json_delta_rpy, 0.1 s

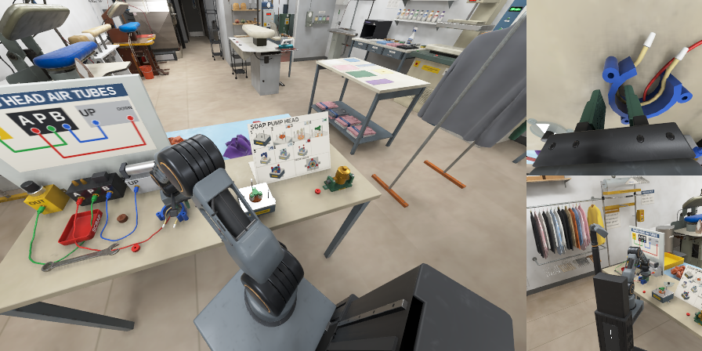R 544 13 41, 1 0 -100, 31 95 0, 32. Base. Head -48 45. Camera -6 106 665, 47 -52 -71, -74 -67 0

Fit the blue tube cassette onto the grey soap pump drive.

{"arm": {"position": {"x": 0.1, "y": 0.1, "z": -0.5}, "grip": 0.07}}
